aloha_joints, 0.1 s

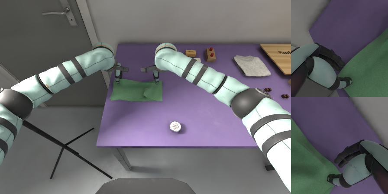R joints 70 27 -53 77 68 -93 81, 609 -53 37, -13 0 -99, 99 5 -13, 26, tips 12 20 104, 18 58 105, 4 58 105. L joints 68 40 -55 83 72 -87 76, 611 130 38, -13 0 -99, -99 6 13, 25, tips 13 -20 105, 18 -58 105, 3 -59 105. Torso joints 221. Base. Head 0 45. Camera 154 0 515, 59 0 -81, 0 -100 0
[1.183, 0.695, -0.952, 1.452, 1.263, -1.527, 1.334, 0.31, 0.013, -0.020, 0.105, 0.018, -0.058, 0.105, 0.003, -0.059, 0.105, 1.219, 0.478, -0.918, 1.342, 1.188, -1.628, 1.422, 0.32, 0.012, 0.020, 0.104, 0.018, 0.058, 0.105, 0.004, 0.058, 0.105, 0.221, 0.000, 0.000, 0.000, 0.000, 0.786]

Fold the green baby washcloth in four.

[1.187, 0.722, -0.943, 1.511, 1.264, -1.553, 1.371, 0.32, 0.013, -0.020, 0.104, 0.017, -0.059, 0.105, 0.003, -0.058, 0.105, 1.225, 0.498, -0.910, 1.399, 1.193, -1.670, 1.470, 0.32, 0.012, 0.019, 0.105, 0.017, 0.058, 0.105, 0.004, 0.059, 0.106, 0.221, 0.000, 0.000, 0.000, 0.001, 0.785]
